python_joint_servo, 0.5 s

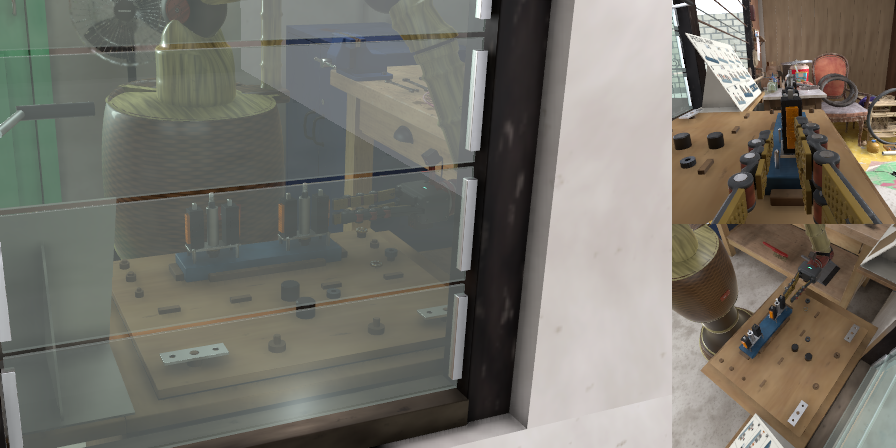R joints -40 56 37 63 -51 104 -18, 494 116 89, -3 -100 -2, -100 3 0, 22. Torso joints 257. Base. Camera 1772 -566 596, -83 43 -34, 45 89 2
arm.servo_j([-0.695, 0.970, 0.653, 1.108, -0.883, 1.816, -0.312])
arm.gripper.move(0.022)
torso.move(0.257)
base.move(0.000, 0.000, 0.000)

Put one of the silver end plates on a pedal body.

arm.servo_j([-0.670, 0.739, 0.694, 1.237, -0.785, 1.509, -0.351])
arm.gripper.move(0.039)
